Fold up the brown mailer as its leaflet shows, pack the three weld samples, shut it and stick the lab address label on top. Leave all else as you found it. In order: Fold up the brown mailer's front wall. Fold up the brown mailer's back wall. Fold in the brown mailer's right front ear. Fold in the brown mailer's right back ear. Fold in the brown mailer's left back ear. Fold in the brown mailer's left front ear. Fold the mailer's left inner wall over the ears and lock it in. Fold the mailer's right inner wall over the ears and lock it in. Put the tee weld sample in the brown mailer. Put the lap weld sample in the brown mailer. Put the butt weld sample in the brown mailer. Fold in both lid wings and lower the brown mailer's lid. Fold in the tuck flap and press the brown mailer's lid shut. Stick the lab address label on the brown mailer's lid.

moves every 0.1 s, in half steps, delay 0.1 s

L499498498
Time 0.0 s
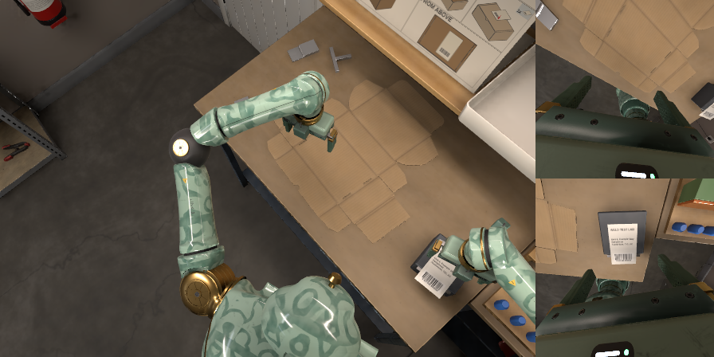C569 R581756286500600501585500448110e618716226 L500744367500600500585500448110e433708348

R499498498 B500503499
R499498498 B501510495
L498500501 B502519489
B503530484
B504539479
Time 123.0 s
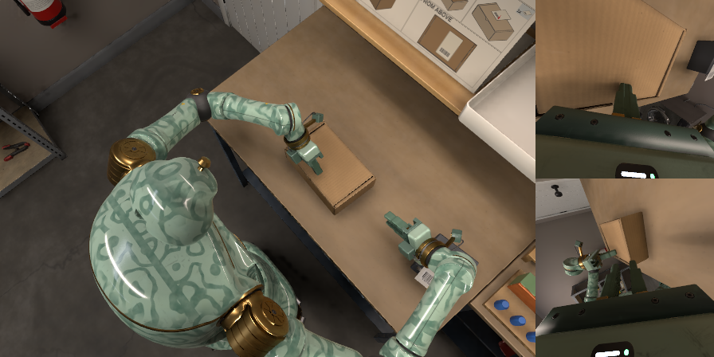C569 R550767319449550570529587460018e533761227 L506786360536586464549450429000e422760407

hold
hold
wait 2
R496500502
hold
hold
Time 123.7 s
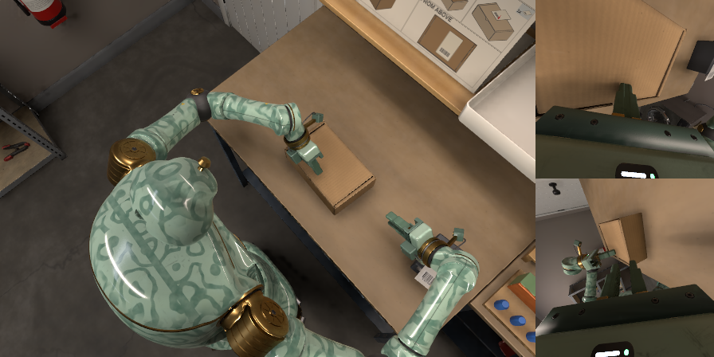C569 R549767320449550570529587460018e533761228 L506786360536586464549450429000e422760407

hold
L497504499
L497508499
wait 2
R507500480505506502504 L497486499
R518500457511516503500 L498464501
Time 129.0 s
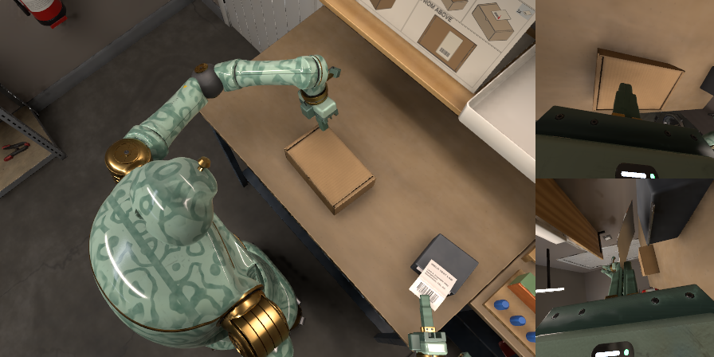C569 R565768272501500600500600500000e493778205 L511771388515597479558474423000e434736411

R472466540500502500500
R466480564
R460492587501502502500
R455498603501504502500e483534536
R449500616499504503500e485536544
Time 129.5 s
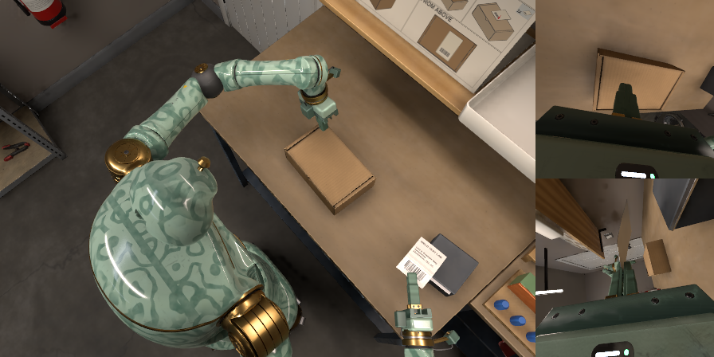C569 R555763290503500600499600500000e489782207 L511771388515597479558474422000e434736411

R448500619498504501500e497526536
R450498618498504501500
R448500619498504501500
R448500619498504501500e508528557
R446500620498504501500e506532574
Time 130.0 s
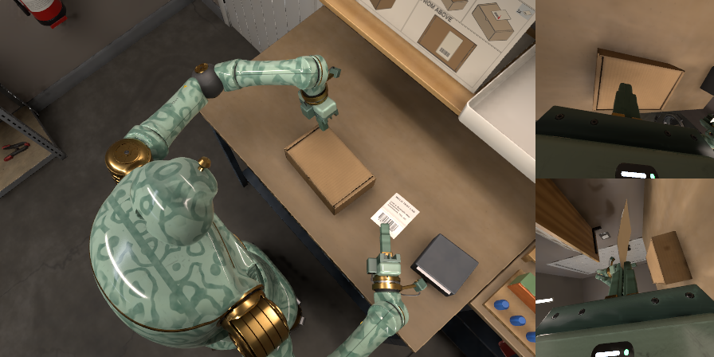C569 R542763321506502600498600499000e490789218 L511771388515597479558474422000e434736411

R446500620498504501500e498536590
R443502619496504502500e488538604
R435502612496504502500e465536609
R422502605498506501500e439530610
R407502588498506501500e409522596
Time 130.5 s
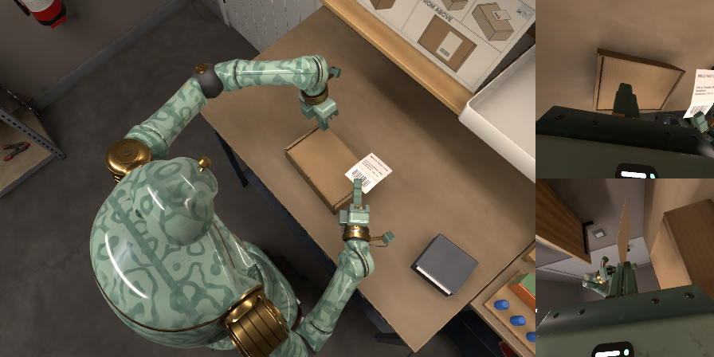C569 R529763347510503599496600498000e487796239 L511771388515597479558474422000e434737411

R396502572498508501500e385510582
R406504553497508499500e399502549 L506500490
R424506536499506498500e437498518 L515500478
R451518519500504500500e465498494 L528500463
R472530506500504500500 L537498451502502499500
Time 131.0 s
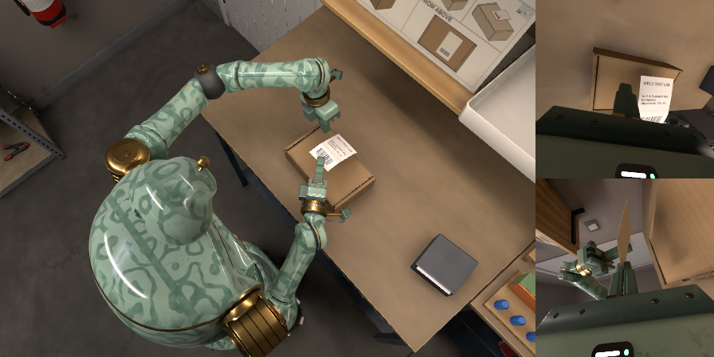C569 R506765363518503598496600498000e462799255 L514771384515597479558474422000e437736409

R489542497500504500500 L535498452
R501548488500504500500 L528498463
R503538489 L517500477
R502518495498502501500
hold
